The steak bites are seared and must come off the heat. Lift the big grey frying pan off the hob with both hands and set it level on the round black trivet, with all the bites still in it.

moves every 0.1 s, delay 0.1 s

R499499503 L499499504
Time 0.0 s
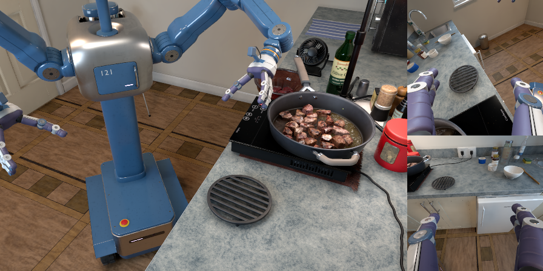C538 R402629403576552461456497410126t500425646i512574647m488574647e328573502 L528629459449550430437533570126t500575645i512426647m488426647e522584576

R497497502 L502496505
R497490502e517496482 L502490505e497492475
R497482502e517487482 L500483504e497483474
R497475502e517481482 L500476504e497477475
R497472502e518480483 L500472504e495476474
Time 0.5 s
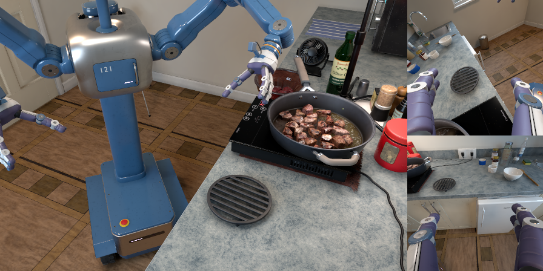C538 R402624403576552461456497410126t500425646i512574647m488574647e328569502 L529624459449551430437533570126t500575645i512426647m488426647e521580576

R498471502e518480483 L500471504e495475474
R498475502e518481482 L500475504e496477474
R498477502e517482482 L500478504e497478474
R498477502e517482482 L500478504e497478474
R498476502e517482482 L500477505e497477474
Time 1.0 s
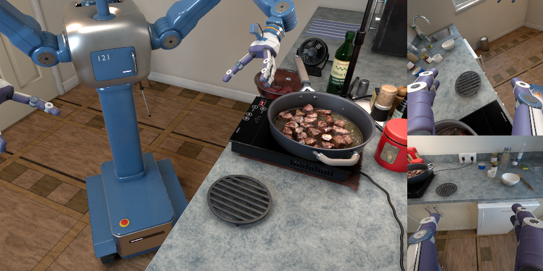C538 R402612403576552461456497410126t500425646i512574647m488574647e328557503 L529612459449551430437533570126t500575645i512426647m488426647e521569576

R497477502e517482481 L500478505e497478474
R497482502e517484480 L500482505e498479473
R497489502e517489479 L500489504e498485473
hold
hold
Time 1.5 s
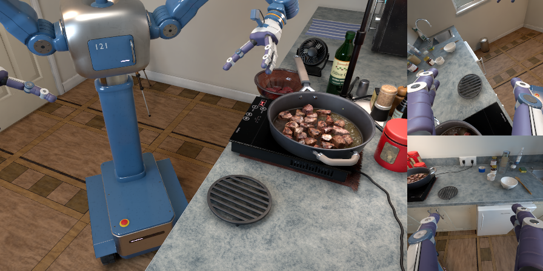C538 R402603403576552461456497410126t500425646i512574647m488574647e327547503 L529603459449551430437533570126t500575645i512426647m488426647e522558576

L500499504
hold
Lt500499500i500501500m500501500
L501499505500500499500t500488500i500512500m500512500
L502500506500501497500i500512500m500512500
L505502508499504493500t500489500i500511500m500511500
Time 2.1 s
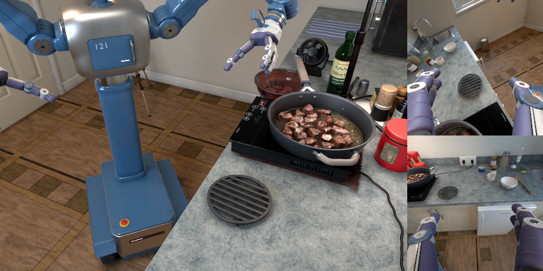C538 R402603403576552461456497410126t500425646i512574647m488574647e327547502 L529604459449551430438534570118t500568646i512433647m488433647e522558576

L508503510498507489500t500493499i500511499m500511499
L510505511498510486500t500494500i500511500m500511500
L511506512498511484500t500494500i500511500m500511500
L511506513498511484500t500494500i500512500m500512500
L512507514498511485500t500493500i500512500m500512500
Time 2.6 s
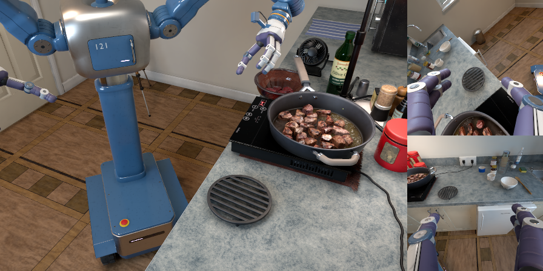C538 R402603403576552461456497410126t500425646i512574647m488574647e327547502 L534606462451560436458548577090t500557646i512450647m488450647e522558575

L513507515498511485500t500492500i500512500m500512500
L513508515499512485500t500491500i500512500m500512500
L514508516499512485500t500491500i500511500m500511500
L514508517500512486500t500491500i500505500m500505500
L515508518500513486500t500491500i500504500m500504500
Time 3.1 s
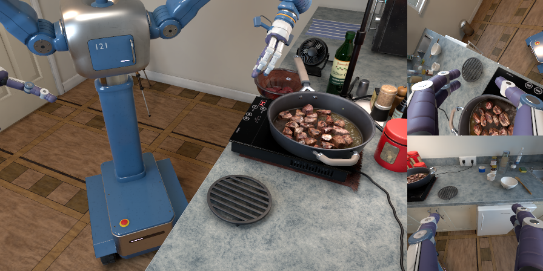C538 R402603403576552461456497410126t500425646i512574647m488574647e327547502 L541611468456570444490558581061t500545646i512467647m488467647e522559574

L516509519501514486500t500489500
L516510519501513486500t500497499i500504499m500504499
L516510519501513487500t500486497i500513497m500513497
L517510521502514487500t500495499i500504499m500504499
L518510522503515487500t500485497i500509498m500509498
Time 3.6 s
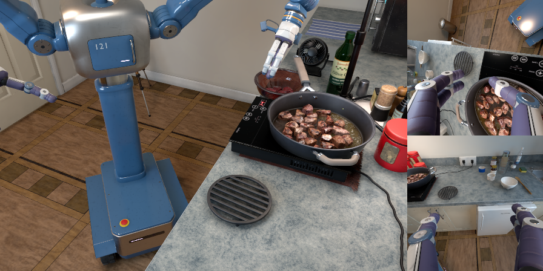C538 R402603403576552461456497410126t500425646i512574647m488574647e327547502 L549617476462581455524556579038t500531644i512475645m488475645e524561574

L518510523503515488500t500502502i500494502m500494502
L518510523504515488500
L518510524504514489500t500507502
L518509525505515489500
L518509526506515490500
